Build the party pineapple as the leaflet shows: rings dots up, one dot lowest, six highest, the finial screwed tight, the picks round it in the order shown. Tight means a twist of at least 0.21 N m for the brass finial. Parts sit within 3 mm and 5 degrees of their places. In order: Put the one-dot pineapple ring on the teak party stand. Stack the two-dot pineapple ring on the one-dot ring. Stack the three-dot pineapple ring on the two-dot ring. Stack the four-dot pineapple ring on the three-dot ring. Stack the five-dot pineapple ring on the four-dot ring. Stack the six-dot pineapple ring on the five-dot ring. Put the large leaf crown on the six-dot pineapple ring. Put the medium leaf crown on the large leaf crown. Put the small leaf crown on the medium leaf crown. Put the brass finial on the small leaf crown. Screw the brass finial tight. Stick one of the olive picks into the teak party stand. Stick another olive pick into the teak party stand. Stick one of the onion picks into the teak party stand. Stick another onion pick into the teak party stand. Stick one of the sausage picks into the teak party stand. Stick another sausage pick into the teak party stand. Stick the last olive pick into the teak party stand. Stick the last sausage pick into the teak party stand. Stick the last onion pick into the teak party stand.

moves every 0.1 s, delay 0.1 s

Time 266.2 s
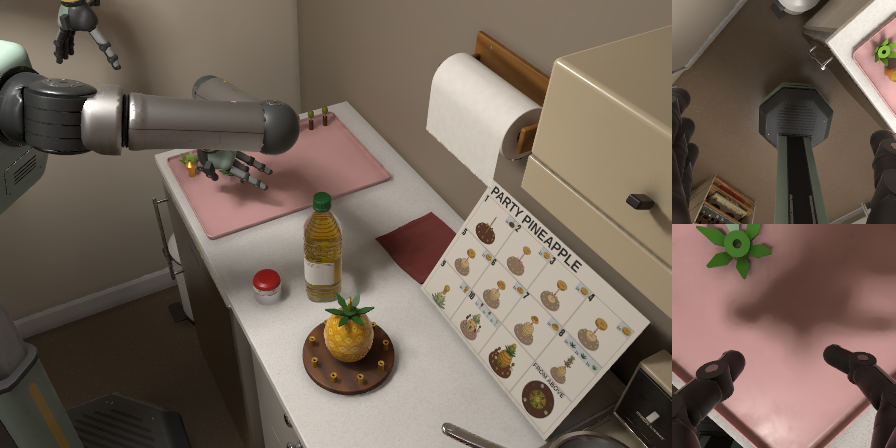C543 R436756569511595530598494481058t500461645i523603629m500537646r477603629e475666490 L351698612500600500594500466126t500576645i523426647m500426647r477426647e286602581

R494489552482493505500e467484569
R493494546483494506500e460479567
R494500539486495505500e456478560
R497508524492497502500e465487541
R500514508e481498520
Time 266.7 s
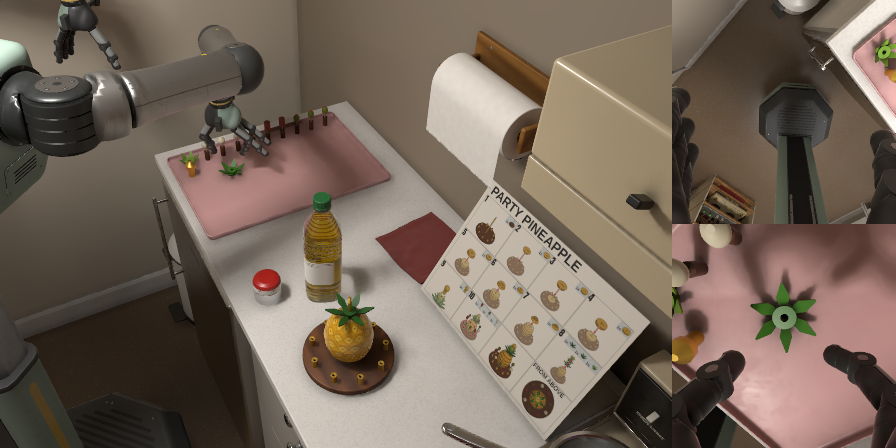C543 R432755594500600502600500494058t500461645i523603629m500537646r477603629e457656525 L351698613500600500594500466126t500576645i523426647m500426647r477426647e286602581

R501510500500500500500e492502507
R501502498
hold
hold
hold
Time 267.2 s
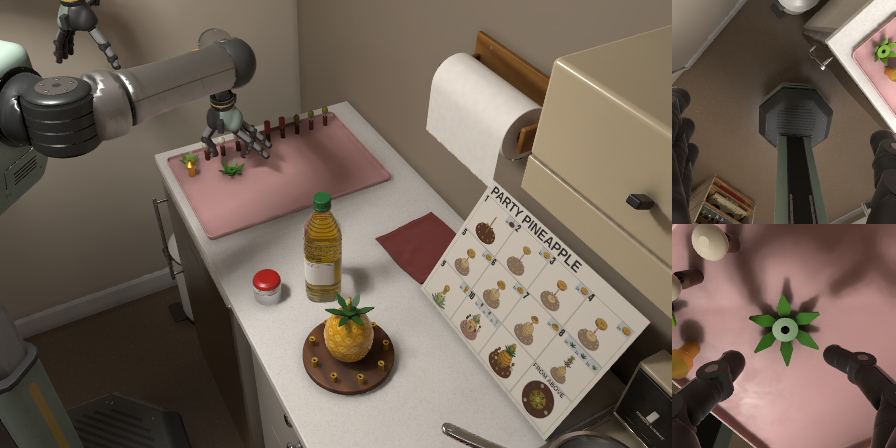C543 R433758594500600501600500495058t500461645i523603629m500537646r477603629e452655529 L351698612500600500594500466126t500576645i523426647m500426647r477426647e286602581

hold
R500499499
hold
R500499498
hold
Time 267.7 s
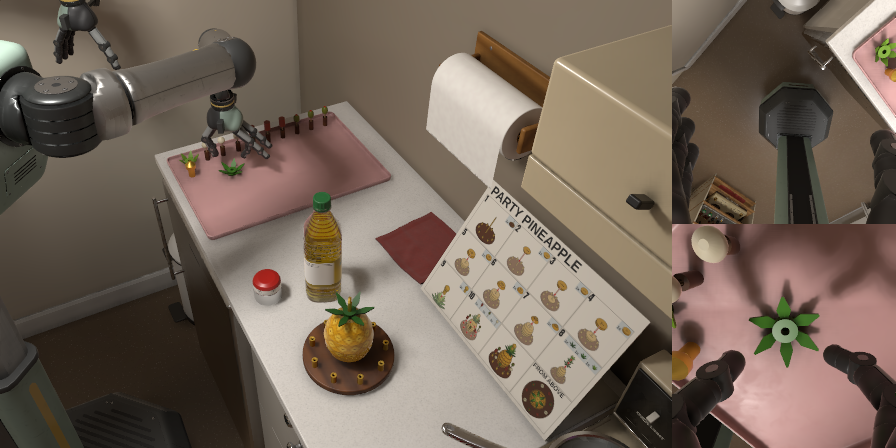C543 R433758594500600501600500495058t500461645i523603629m500537646r477603629e452655529 L351698612500600500594500466126t500576645i523426647m500426647r477426647e286602581

hold
R499501499
R499507499
R500514499
R500521499
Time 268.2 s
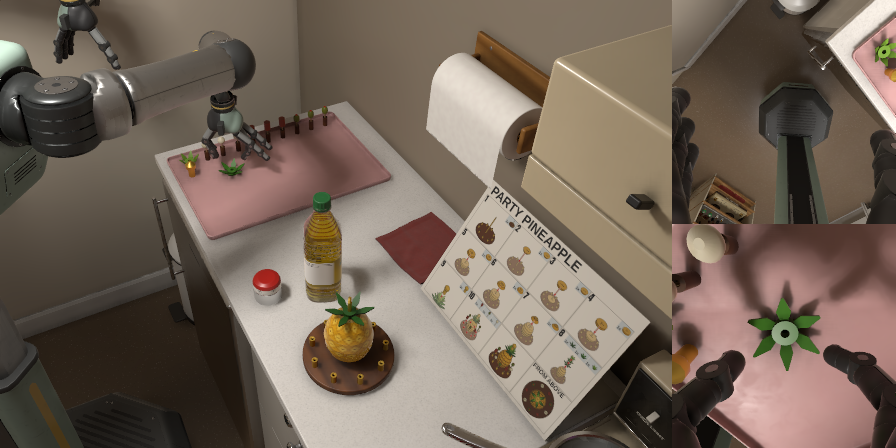C543 R433761594500600501600500495058t500461645i523603629m500537646r477603629e452656529 L351698612500600500594500466126t500576645i523426647m500426647r477426647e286602581

R500524499
R499520499
R499514499
R499506499
hold
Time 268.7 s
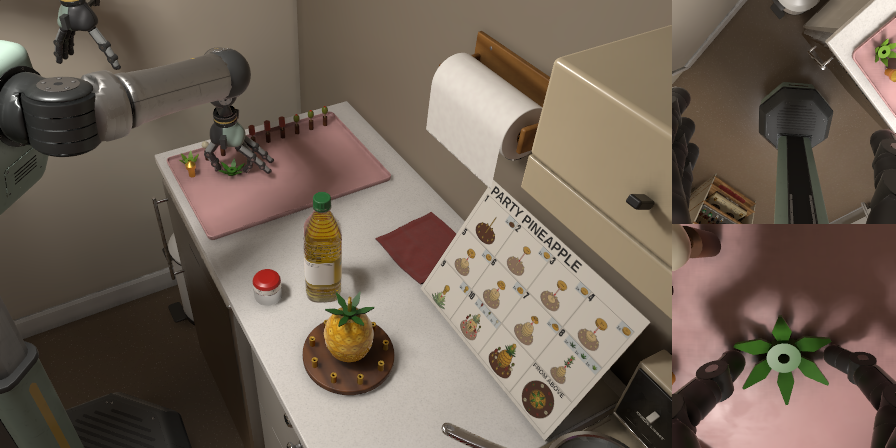C543 R433771594500600500600500495058t500461645i523603629m500537646r477603629e449662530 L351698612500600500594500466126t500576645i523426647m500426647r477426647e286602581

R499499499
hold
Rt500501500m500499500
Rt500505500m500495500
Rt500508500m500492500
Rt500511500m500489500
Rt500512500m500489500
